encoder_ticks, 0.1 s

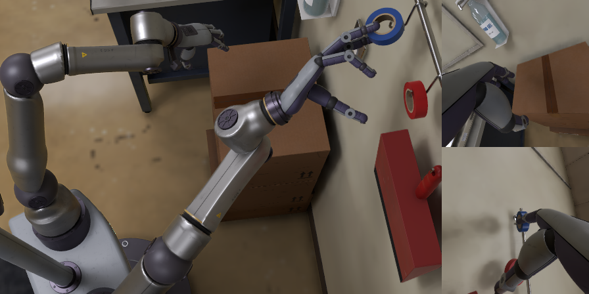R joints -27 40 48 -140 37 52, 709 -118 1491, 76 -65 9, 45 61 65, 106, tips 17 -12 136, 30 131 130, 6 152 126, -14 75 133. L joints -8 15 95 -40 40 32, 562 306 1074, 0 0 -100, -99 -10 0, 95, tips 17 -18 137, 30 -129 131, 5 -130 136, -19 -129 130. Camera 282 -422 2342, 15 34 -93, 89 -46 -2
1738,2502,2598,451,2469,2642,106,17,-12,136,30,131,130,6,152,126,-14,75,133,1951,2215,3134,1593,2507,2410,95,17,-18,137,30,-129,131,5,-130,136,-19,-129,130

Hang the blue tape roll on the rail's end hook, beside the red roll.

1738,2502,2598,452,2469,2642,106,16,-12,136,31,137,126,5,166,113,-14,75,133,1951,2215,3134,1593,2507,2410,95,17,-17,137,30,-130,131,5,-130,136,-19,-129,130
